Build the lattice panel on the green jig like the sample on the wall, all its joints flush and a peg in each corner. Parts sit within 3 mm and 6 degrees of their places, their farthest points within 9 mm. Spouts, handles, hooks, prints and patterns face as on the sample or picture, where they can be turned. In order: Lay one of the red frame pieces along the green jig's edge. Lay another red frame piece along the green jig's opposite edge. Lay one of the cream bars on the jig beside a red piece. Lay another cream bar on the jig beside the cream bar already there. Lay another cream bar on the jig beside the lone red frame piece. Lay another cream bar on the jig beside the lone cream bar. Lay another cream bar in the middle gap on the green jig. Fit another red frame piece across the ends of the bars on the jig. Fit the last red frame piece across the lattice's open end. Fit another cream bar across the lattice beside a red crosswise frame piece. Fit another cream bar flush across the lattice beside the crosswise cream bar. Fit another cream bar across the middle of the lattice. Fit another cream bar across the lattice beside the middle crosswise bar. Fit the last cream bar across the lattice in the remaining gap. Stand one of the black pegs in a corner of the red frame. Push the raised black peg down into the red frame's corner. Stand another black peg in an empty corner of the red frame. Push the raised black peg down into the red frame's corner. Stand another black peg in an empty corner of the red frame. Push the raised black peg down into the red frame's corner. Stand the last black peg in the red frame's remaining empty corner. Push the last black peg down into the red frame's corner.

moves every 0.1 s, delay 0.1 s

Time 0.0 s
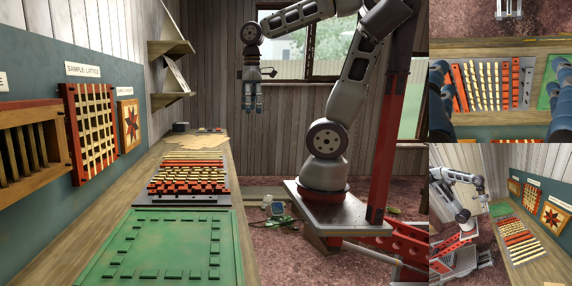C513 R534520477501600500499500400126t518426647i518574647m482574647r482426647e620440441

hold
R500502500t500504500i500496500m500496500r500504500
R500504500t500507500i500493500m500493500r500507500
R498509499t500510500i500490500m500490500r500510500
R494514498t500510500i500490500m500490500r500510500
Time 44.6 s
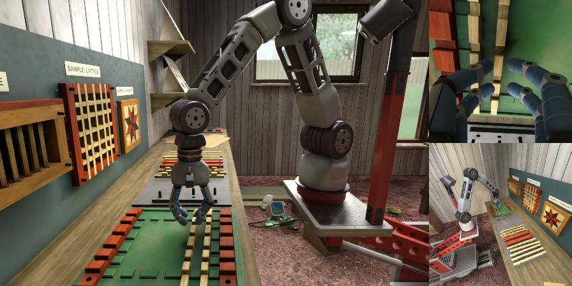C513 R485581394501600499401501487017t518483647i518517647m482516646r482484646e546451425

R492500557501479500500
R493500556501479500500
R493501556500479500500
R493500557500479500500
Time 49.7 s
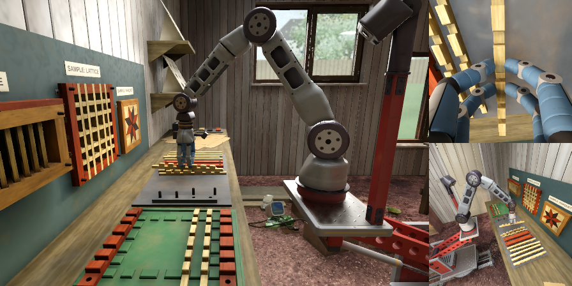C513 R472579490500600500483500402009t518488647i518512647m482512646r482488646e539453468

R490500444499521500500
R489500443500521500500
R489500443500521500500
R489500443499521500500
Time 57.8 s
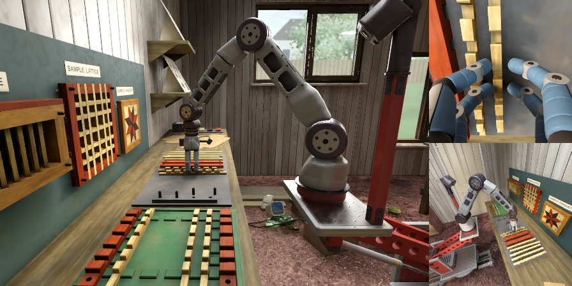C513 R477590508501600500503500400020t518482647i518518646m482517646r482483646e536458479

R500502498
R500502500
R500502501
hold
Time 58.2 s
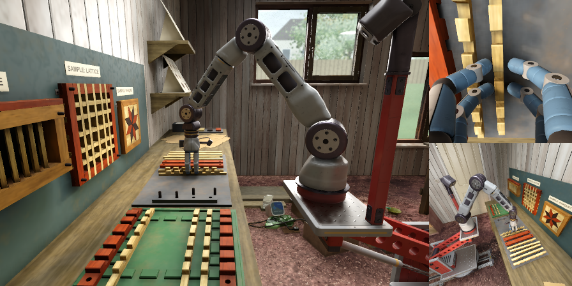C513 R477591507501600500503500400020t518482647i518518646m482517646r482483646e535459479

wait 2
Rt500505499i500497500m500497500r500503500
R500500501t500506499i500496500m500496500r500505500
Rt500506499i500496500m500496500
R500500501t500505500i500496500m500495500r500505500
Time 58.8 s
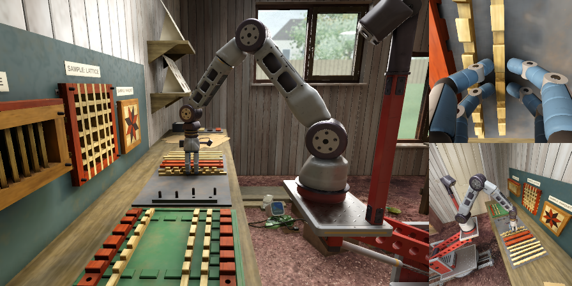C513 R477591508501600500503500400016t518485647i518517646m482516646r482484646e535459479

R500498501t500499500i500501500m500501500r500505500
R500496501t500502499i500495498m500495498r500504498
R500487500t500506497i500490496m500490496r500509496
R500478499t500509496i500486494m500485494r500511494
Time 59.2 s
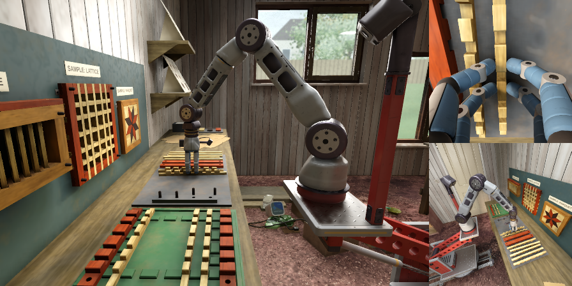C513 R477590508501600500503500400012t518487647i518515647m482515647r482488647e535458479

R500472494500502500500i500488495r500512495
R499475488500506500500
R497483476500512500500
R495494464499516500500
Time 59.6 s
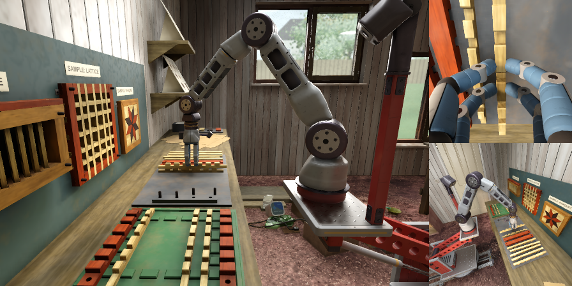C513 R477581506501600500499500400009t518488646i518513646m482513646r482488646e540454476

R494500453499519500500
R494500448500520500500
R493499445500520500500
R493500445499520500500
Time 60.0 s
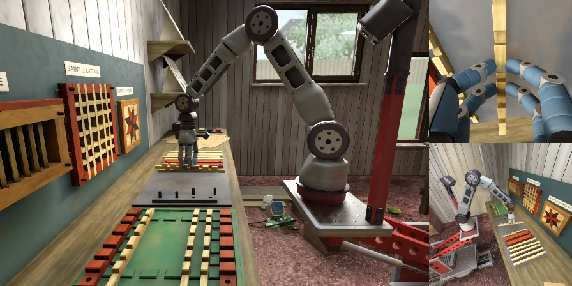C513 R474579489501600500475500403009t518488646i518513646m482513646r482488646e541452467

R494501445499520500500
R494500445499520500500
R493500445499520500500
R493500445499520500500
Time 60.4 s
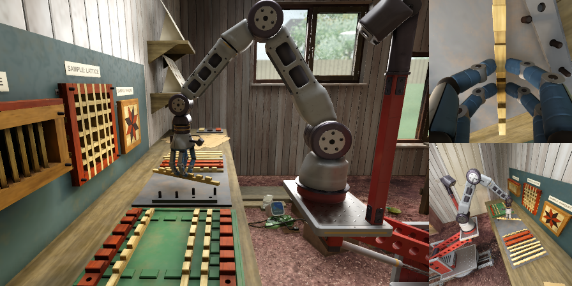C513 R472579466501600500449500414009t518488646i518513646m482513646r482488646e540451457

R493500445500520500500
R493500445500519500500
R493500445499519500500
R494500445499520500500
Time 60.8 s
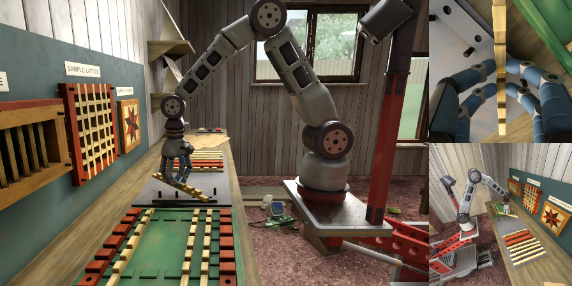C513 R468579444501600501427501431009t518488646i518513646m482513646r482488646e538452447

R494499445499520500500
R494500445500520500500
R493500446500520500500
R493500445499520500500
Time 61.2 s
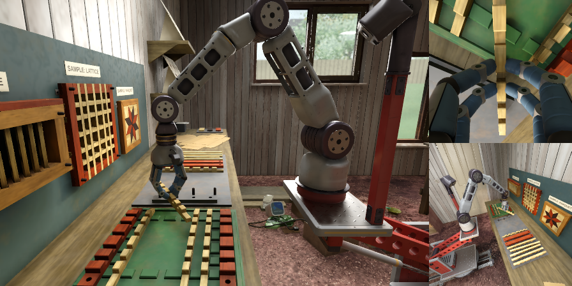C513 R466579422501600500411501454009t518488646i518513646m482513646r482488646e536455437

R493500445499520500500
R493499446499520500500
R494500451500520500500
R495501458500519500500
